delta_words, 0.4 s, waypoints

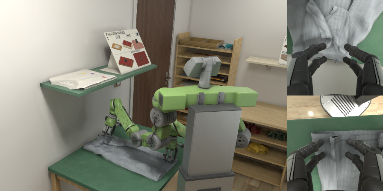R 234 1024 1652, -3 100 -5, -53 -6 -85, 51, tips 18 -34 146, 18 33 146, -18 33 146, -18 -33 146. L -209 936 1800, -23 97 9, -34 0 -94, 40, tips 18 28 146, 18 -28 146, -18 -28 146, -18 28 147. Base. Camera 1854, 2 33 94, 100 -5 0

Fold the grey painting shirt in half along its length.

R left 30 near 51 tipnear 2 tipleft 1 close 1t500500500i500500500m500500500r500500500 L right 0 close 1t500500500i500500500m500500500r500500500 B500500500
